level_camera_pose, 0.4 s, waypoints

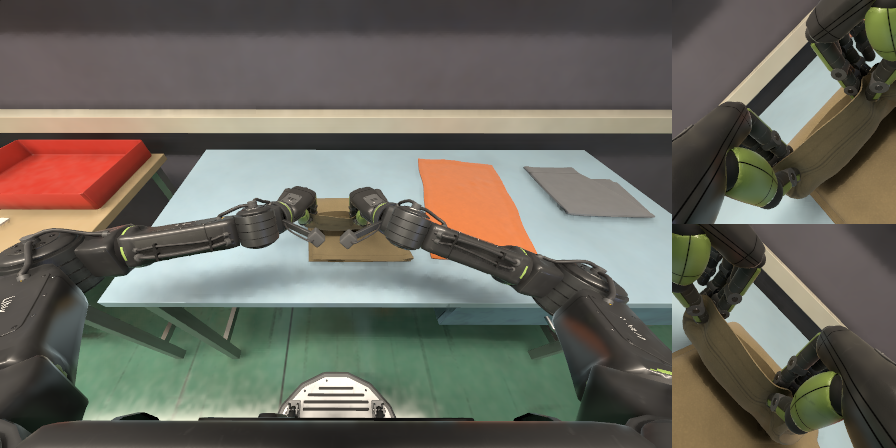R 51 437 411, -12 92 38, -35 -40 85, 0, tips 17 34 123, 21 47 125, 4 46 125, -12 47 122, -28 49 109. L -67 437 414, 11 92 38, -34 39 -86, 0, tips 17 -36 123, 22 -49 125, 4 -46 125, -13 -48 122, -28 -49 110. Base. Head 0 49. Camera 1378, 0 75 66, 100 0 0
R513609353488592538465460585000t500500500i500500500m500500500r500500500l500500500 L483609353511592538466539414000t500500500i500500500m500500500r500500500l500500500 B500500500 E500500

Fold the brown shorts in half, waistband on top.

R513617346488587547466452581000t504536481i497478488m501489493r500501500 L483617347510588547467547418000t503465481i496523487m502511494r500499500
